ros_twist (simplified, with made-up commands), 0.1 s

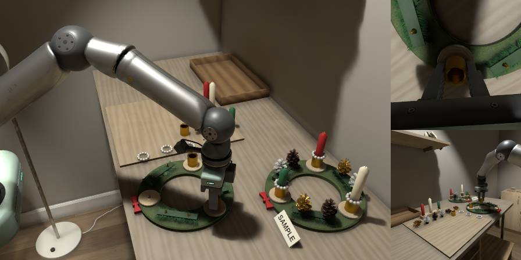R 625 -207 935, 0 0 -100, 56 83 0, 29. Camera 387 -767 1572, 26 78 -57, 94 -33 -1

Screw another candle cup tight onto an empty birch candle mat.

twist: {linear: {x: 0.000, y: 0.000, z: 0.000}, angular: {x: -0.01, y: 0.01, z: -0.03}}
gripper: {position: 0.044}
